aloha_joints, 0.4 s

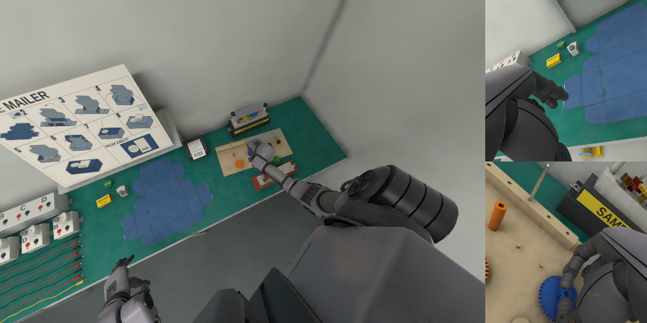R joints -3 10 73 -9 -36 32, 435 -391 813, 0 0 -100, 92 -38 0, 2, tips 15 33 108, 22 55 110, 5 45 63, -12 42 56, -28 40 51. L joints -20 24 124 14 -65 14, 381 348 1005, 0 0 -100, -100 0 0, 96, tips 15 12 123, 26 -105 124, 5 -106 125, -16 -106 122, -40 -102 103. Torso joints 642. Base. Camera 197 -42 1729, 24 -27 -93, -74 -67 0
[-0.347, 0.412, 2.162, 0.243, -1.142, 0.248, 1.00, 0.015, 0.012, 0.123, 0.026, -0.105, 0.124, 0.005, -0.106, 0.125, -0.016, -0.106, 0.122, -0.040, -0.102, 0.103, -0.057, 0.180, 1.267, -0.150, -0.625, 0.555, 0.02, 0.015, 0.033, 0.108, 0.022, 0.055, 0.110, 0.005, 0.045, 0.063, -0.012, 0.042, 0.056, -0.028, 0.040, 0.051, 0.642, 0.000, 0.000, 0.000]

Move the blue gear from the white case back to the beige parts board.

[-0.347, 0.412, 2.162, 0.243, -1.142, 0.248, 1.00, 0.015, 0.012, 0.123, 0.026, -0.105, 0.124, 0.005, -0.106, 0.125, -0.016, -0.106, 0.122, -0.040, -0.102, 0.103, -0.054, 0.179, 1.254, -0.153, -0.615, 0.558, 0.00, 0.016, 0.039, 0.106, 0.021, 0.049, 0.106, 0.005, 0.045, 0.063, -0.012, 0.042, 0.056, -0.027, 0.040, 0.052, 0.642, 0.000, 0.000, 0.000]
